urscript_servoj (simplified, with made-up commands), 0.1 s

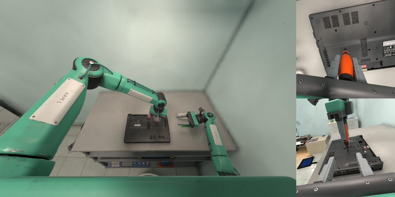R joints 10 18 6 80 -80 99 -89, 526 -228 118, -1 99 -12, 100 0 0, 50. L joints 95 0 -125 87 98 -55 64, 527 -69 126, 0 0 -100, 33 94 0, 26. Torso joints 763. Base. Head 0 46. Camera 137 -2 755, 69 0 -72, 0 -100 0
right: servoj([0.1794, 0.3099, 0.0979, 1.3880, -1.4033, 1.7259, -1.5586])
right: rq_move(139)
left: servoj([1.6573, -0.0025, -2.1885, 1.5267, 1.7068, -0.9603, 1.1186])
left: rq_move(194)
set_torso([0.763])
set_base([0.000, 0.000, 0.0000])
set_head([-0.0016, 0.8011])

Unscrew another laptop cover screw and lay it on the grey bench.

right: servoj([0.1805, 0.3096, 0.0956, 1.3772, -1.4053, 1.7255, -1.5700])
left: servoj([1.6248, 0.0136, -2.1541, 1.5211, 1.6672, -0.9949, 0.5989])
left: rq_move(255)
set_torso([0.767])
